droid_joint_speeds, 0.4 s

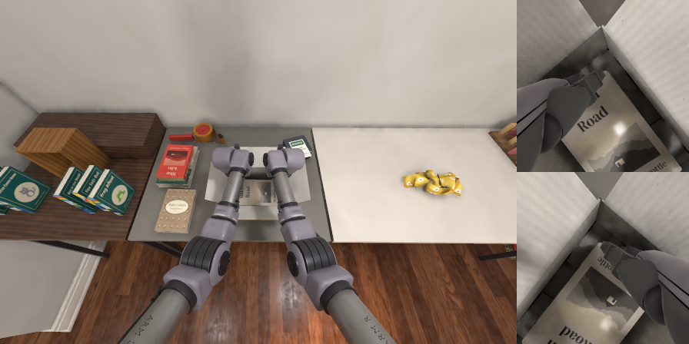R joints 45 -17 46 3 -89 102, 622 -22 111, 0 79 -61, 0 -61 -79, 29, tips 56 104 75, 30 144 96, 5 153 103, -20 145 97, -44 119 89. L joints 45 -17 46 3 -89 101, 623 22 112, -1 -79 -62, -2 -62 79, 30, tips 56 -104 74, 30 -144 96, 5 -153 102, -20 -145 97, -44 -123 85. Torso joints 508. Base. Head 0 58. Camera 229 0 837, 53 0 -85, 0 -100 0

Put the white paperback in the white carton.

[0.05, 0.00, -0.25, -0.05, 0.20, -0.01, 0.85, 0.000, 0.000, 0.000, 0.000, 0.000, 0.000, 0.000, 0.003, -0.003, 0.000, 0.000, 0.000, 0.000, 0.000, 0.000, 0.05, -0.01, -0.27, -0.05, 0.21, 0.00, 0.85, 0.000, 0.000, 0.000, 0.000, 0.002, 0.003, 0.000, 0.000, 0.000, 0.000, -0.002, -0.004, 0.000, 0.000, 0.000, 0.000, 0.000, 0.000, 0.000, 0.00, 0.00]
